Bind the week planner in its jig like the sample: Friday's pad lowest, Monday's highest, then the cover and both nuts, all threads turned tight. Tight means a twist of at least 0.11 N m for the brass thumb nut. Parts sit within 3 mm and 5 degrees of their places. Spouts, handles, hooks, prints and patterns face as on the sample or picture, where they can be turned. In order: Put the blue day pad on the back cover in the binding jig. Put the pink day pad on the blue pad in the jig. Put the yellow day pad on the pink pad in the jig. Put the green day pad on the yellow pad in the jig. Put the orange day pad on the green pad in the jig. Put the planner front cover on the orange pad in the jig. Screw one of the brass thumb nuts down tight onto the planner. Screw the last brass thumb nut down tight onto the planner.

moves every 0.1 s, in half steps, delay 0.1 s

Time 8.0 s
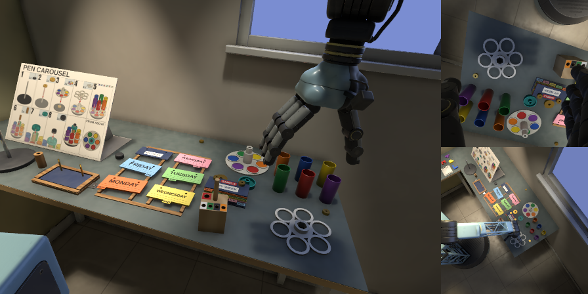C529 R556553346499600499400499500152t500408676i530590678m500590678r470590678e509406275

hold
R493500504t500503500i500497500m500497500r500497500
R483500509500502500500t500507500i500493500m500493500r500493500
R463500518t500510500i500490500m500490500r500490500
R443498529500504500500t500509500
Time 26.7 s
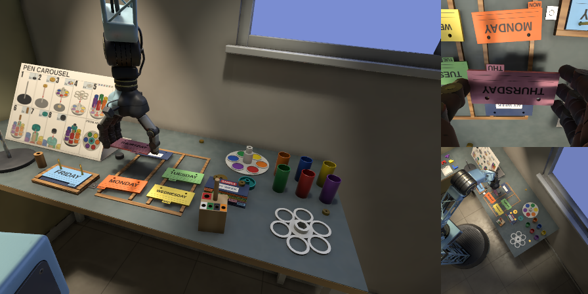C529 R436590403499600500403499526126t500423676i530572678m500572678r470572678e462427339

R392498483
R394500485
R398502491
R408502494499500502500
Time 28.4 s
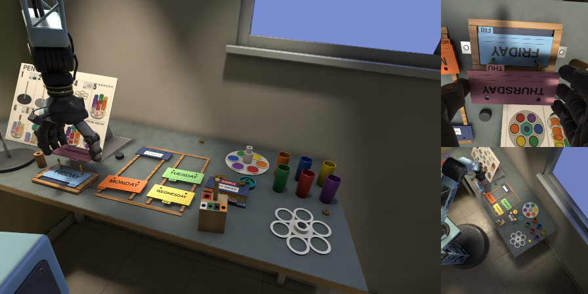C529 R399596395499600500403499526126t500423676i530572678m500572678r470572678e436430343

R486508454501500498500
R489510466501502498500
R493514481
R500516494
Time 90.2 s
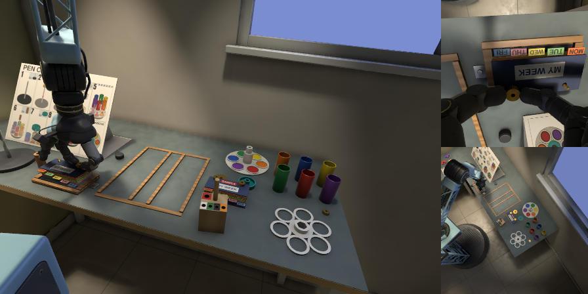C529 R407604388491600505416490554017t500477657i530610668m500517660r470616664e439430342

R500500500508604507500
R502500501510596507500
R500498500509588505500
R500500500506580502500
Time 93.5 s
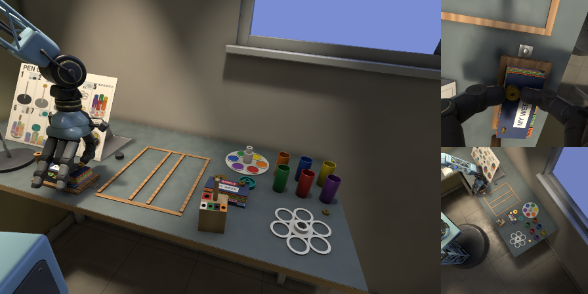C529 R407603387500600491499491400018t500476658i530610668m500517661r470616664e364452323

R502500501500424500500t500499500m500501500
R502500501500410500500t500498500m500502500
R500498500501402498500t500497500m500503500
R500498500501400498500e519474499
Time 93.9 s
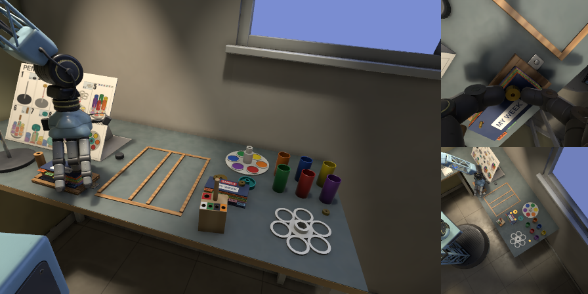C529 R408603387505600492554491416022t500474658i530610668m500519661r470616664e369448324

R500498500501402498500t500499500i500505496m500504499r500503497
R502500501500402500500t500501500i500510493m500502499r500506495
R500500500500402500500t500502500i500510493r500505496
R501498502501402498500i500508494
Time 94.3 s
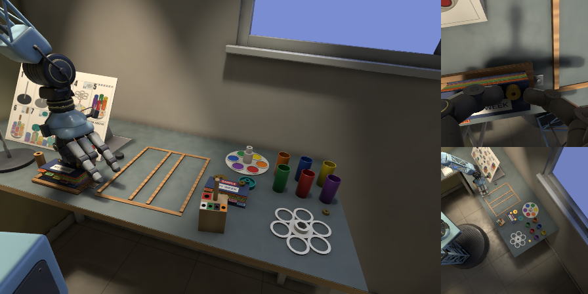C529 R408603388509600497596491475025t500474658i530618662m500522660r470619662e376441325

R499498502501400498500i500506495r500505495
R500498500500398500500r500504496
R500496500501396496500r500504496
R500494500505396491500
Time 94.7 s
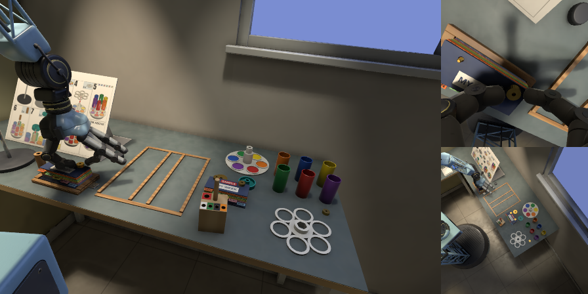C529 R408603388509599505587490549024t500475658i530624657m500522660r470620661e388433328

R498496499509398492500
R500496500508398494500
R504496501507402496500
R500496500504410499500
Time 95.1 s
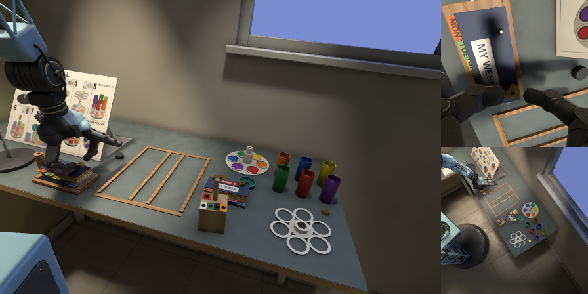C529 R407602389504598518520482596024t500475658i530624657m500522660r470621661e402427330

R498498499500416500500
R500500500498418499500
R500502500498418499500
R502502499492414498500
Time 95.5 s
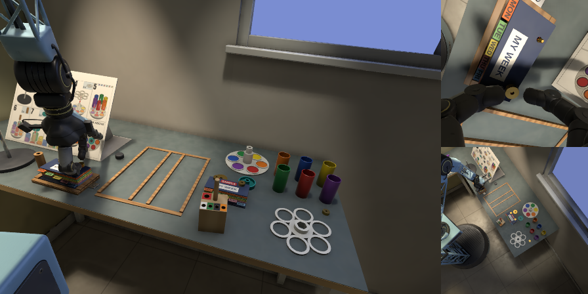C529 R407602388495598517467483593024t500475658i530624657m500522660r470621661e421425336

R502502499487406494500
R502504501488398492500
R500504500493396494500
R502504499497398497500
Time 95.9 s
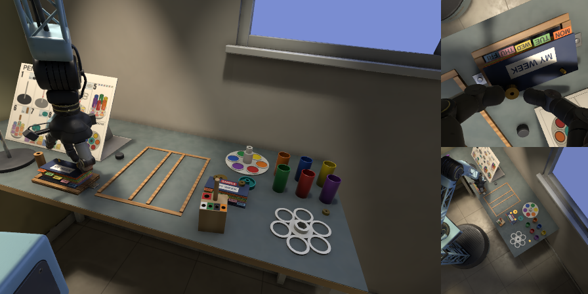C529 R406602388492600505411491546024t500475658i530624657m500522660r470621661e438429342

R502504499498398499500
R500504500500398500500e573528520
R500502500500396500500
R501500498498396499500
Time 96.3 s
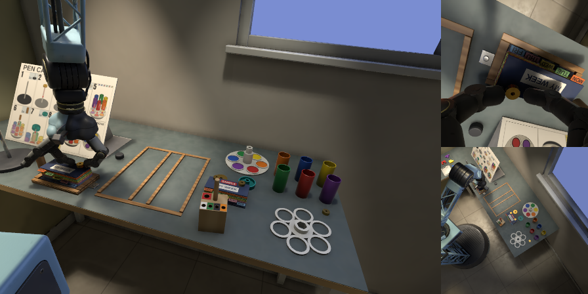C529 R406603388492600498405491470024t500475658i530624657m500522660r470621661e454434346

R502502499498398499500
R500502500500398500500
R499502498500396500500
R501500498500396500500
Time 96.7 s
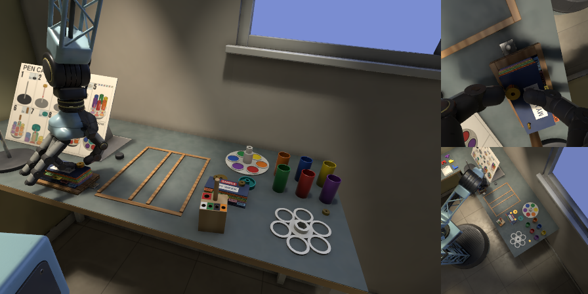C529 R407603387496600492462491408024t500475658i530624657m500522660r470621661e466442350

R502500501500396500500
R500500500500396500500
R498500499501398498500
R500502500501408498500
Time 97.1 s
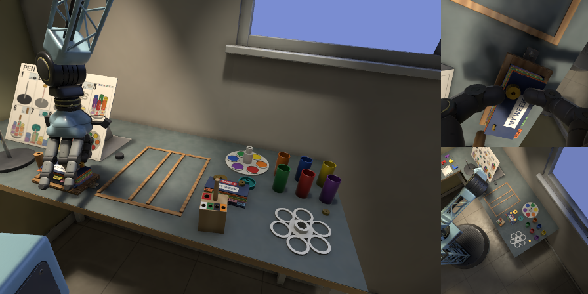C529 R407603388502600491528491405024t500475658i530624657m500522660r470621661e473449352

R500500500500424500500
R500500500500452500500
R500500500500480500500
hold
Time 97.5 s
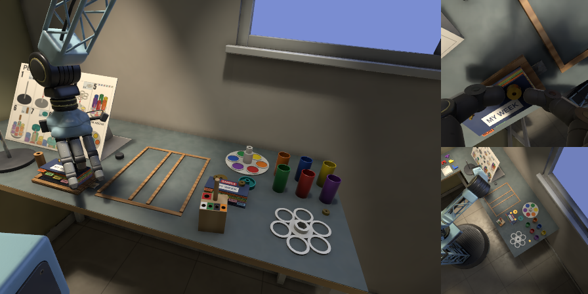C529 R407603388506600492563491423024t500475658i530624657m500522660r470621661e474451353

hold
Rr500504496
R502502499t500504500m500497500
R502504499t500505500m500495500
R502504499
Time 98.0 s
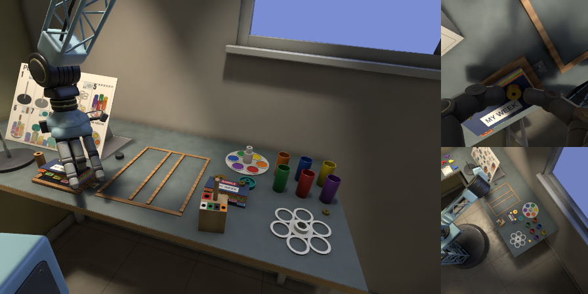C529 R407603388506600492562491422020t500477658i530624657m500520660r470620661e474451354

Rt500499500m500495500
Rt500499500m500499500
R501500498500504500500t500501499i500496504m500498499r500502498
R500500500502526501500i500493506r500499500
R500500500500552500500t500503499i500493506m500498499r500498501
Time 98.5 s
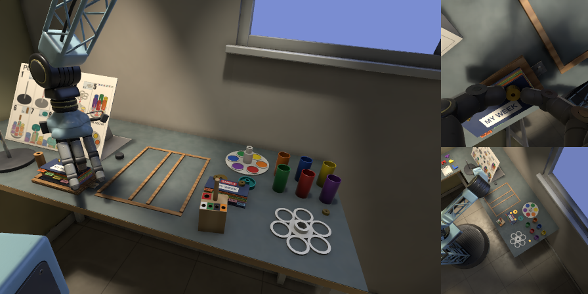C529 R408603388505600492560491420018t500477658i530623659m500518660r470619662e474450353

R500500500500578500500i500495504r500499501
R500500500500596500500i500495504
R498500499500604500500
R500498500499604502500r500501499
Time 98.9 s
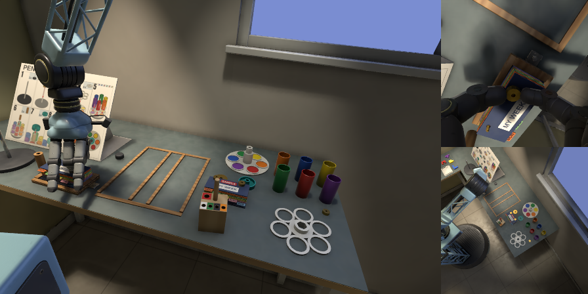C529 R407604388501600491503491400017t500477658i530616665m500518660r470616665e469446352

R500500500499604502500
R501498498500604500500
R500500500500604500500m500497499r500499501
R500498500499604502500r500498502
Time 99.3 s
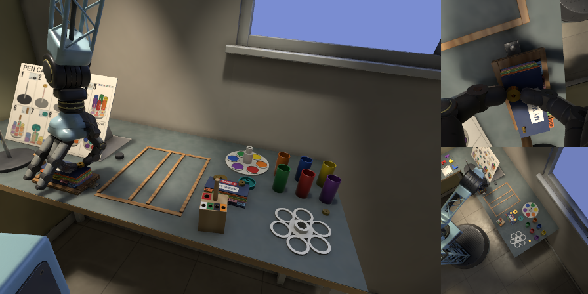C529 R407604387494600493432491427017t500478658i530614666m500518660r470616665e460439349

R500498500499604502500
R500498500500602500500r500501499
R499498502500602500500
R499500502500604500500
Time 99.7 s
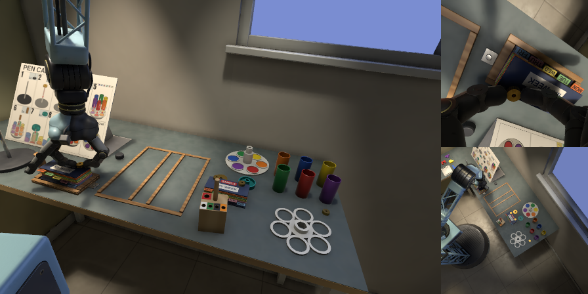C529 R407604388491600499400491496017t500478658i530614666m500518660r470615666e448432345

R502500501501604502500r500498501
R500498500501604502500
R502498501507602506500r500496502
R502500501510602509500r500496503
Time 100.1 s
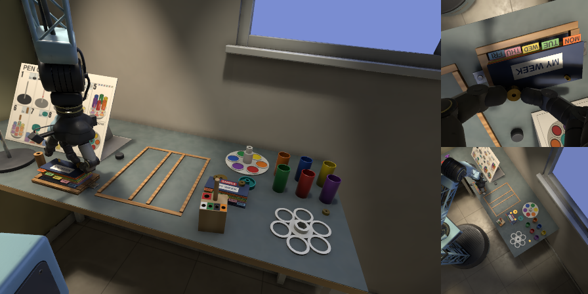C529 R407604388492599507427489568017t500478658i530614666m500518660r470613666e432428340

R502500501510596507500
R500500500506590502500
R498500499502584499500
R496500499500582500500
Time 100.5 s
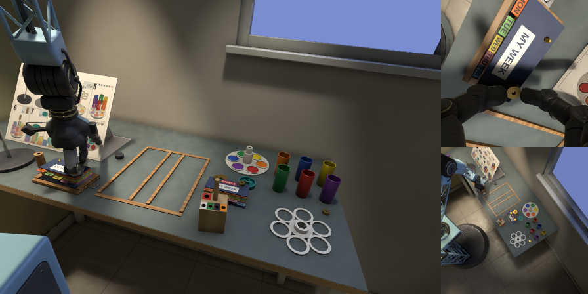C529 R408603389497598517489483598016t500478657i530614666m500517660r470610669e415427335

R498502499500584500500
R500502500496592501500
R499502498493600504500
R498502499489602507500
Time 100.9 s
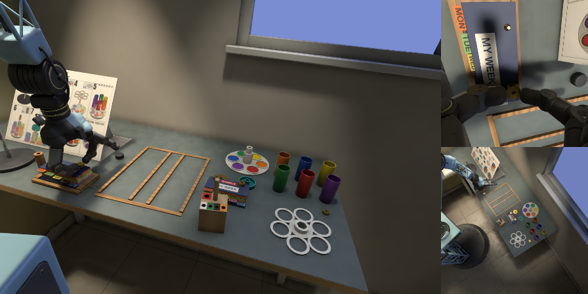C529 R408603388507599514553485584016t500478657i530614666m500517660r470610669e396430330

R498502499491602508500
R498502499494604505500
R499502498497604503500
R501502498498600501500
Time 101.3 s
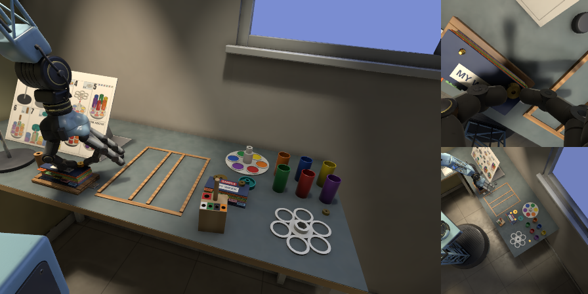C529 R408603388509600502597491522016t500478657i530614666m500517659r470610669e382437326

R500502500500598500500
R500502500500598500500r500501499
R501502498498598501500
R502502499498598501500r500500499
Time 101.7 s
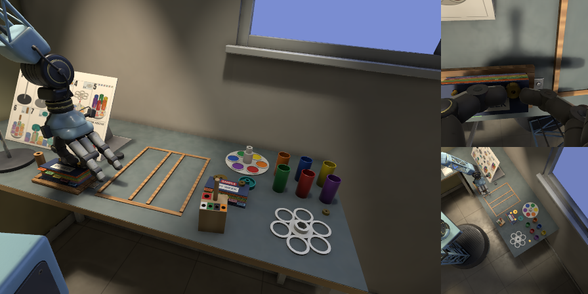C529 R407603388507600495582491443016t500478658i530614666m500517659r470610668e371445324

R502502499500600500500r500499500
R503504497500600500500
R503504497499598502500
R502502499499586502500
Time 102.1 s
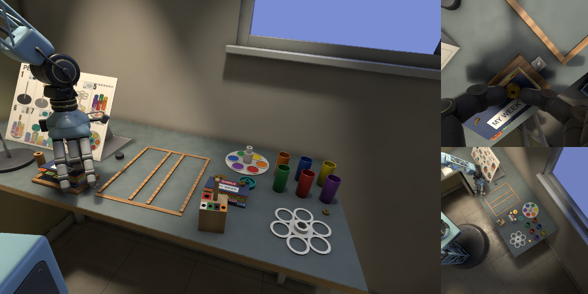C529 R407603388503600492530492405016t500477658i530614666m500517660r470609668e365451323

R503502497498572501500e487520502
R503502497498546501500
hold
R503502497500502500500
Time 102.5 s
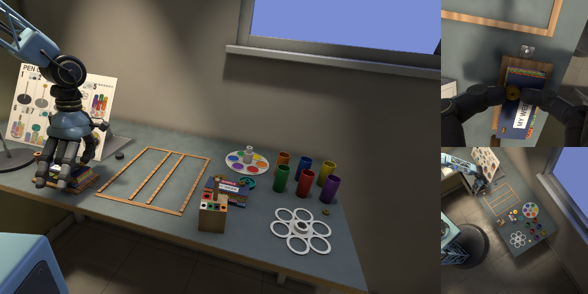C529 R407603388499600491485491401016t500477658i530614666m500517660r470609668e364454323

hold
hold
Rt500501500m500499500
R501500496t500499500m500501500
R501500496500480500500
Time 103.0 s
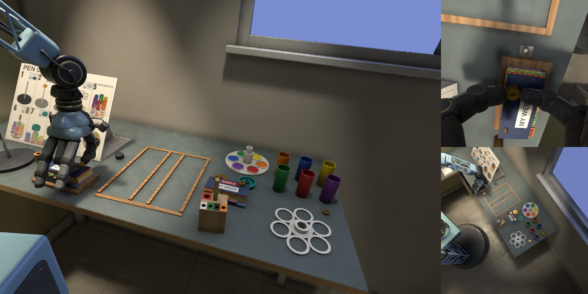C529 R407603388499600491485491401017t500477658i530614666m500517660r470609668e363454323

R502500499500454500500t500499500m500501500
R502500499498430499500t500499500m500501500
R502498499498412499500t500498500m500503500e516482503
R502498501500402500500t500497500
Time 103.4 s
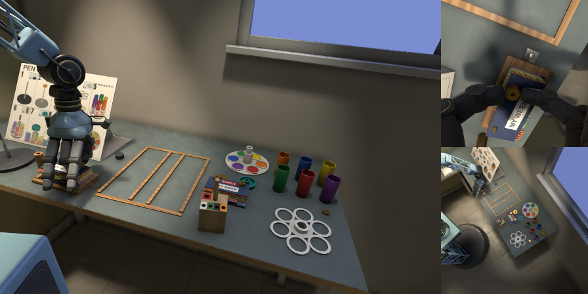C529 R408603388502600491523491403020t500476658i530614666m500518660r470609668e366450324

R502498501500402500500
R502498501501402498500t500499500i500503498m500502500r500504498
R500498500501402498500t500501500i500507495m500502500r500509494
R498498499501400498500i500508493r500511492
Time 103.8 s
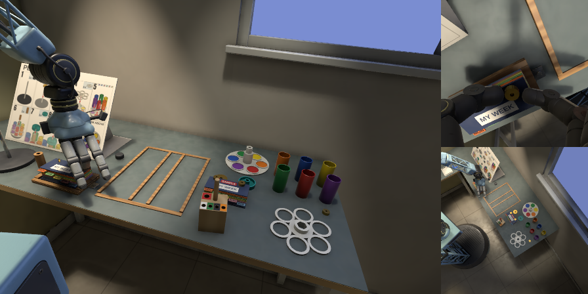C529 R408603388508600495587491452025t500474658i530617664m500521660r470613666e373443324

R501500502500400500500r500510492e543466509
R501500502500400500500t500501500i500505496r500507494
R500498500500400500500i500503497r500505496
R500496500501398498500i500504497
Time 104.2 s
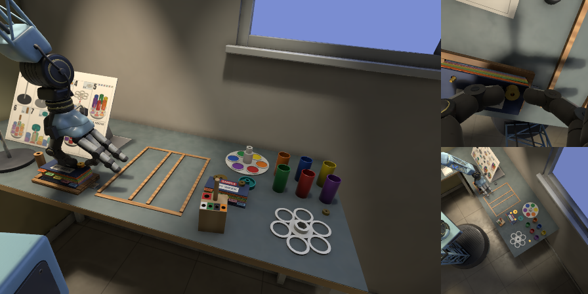C529 R408603388509600501598491516024t500475658i530619662m500522660r470622659e384436327

R500496500504396493500i500505496
R500496500507396490500i500505496
R498496499509398492500i500505496
R500496500507402496500
